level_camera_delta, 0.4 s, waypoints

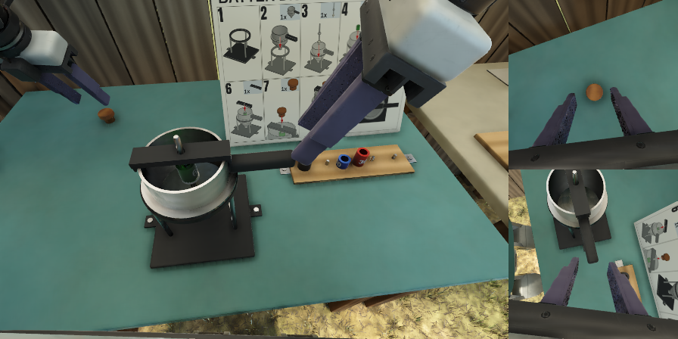R 67 204 210, -36 93 9, 25 0 97, 49. L -373 317 450, 4 91 40, 100 0 -9, 58. Base. Camera 397, 0 79 61, 100 0 0

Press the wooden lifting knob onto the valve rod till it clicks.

R554512505500515499500 L500500500500500500500
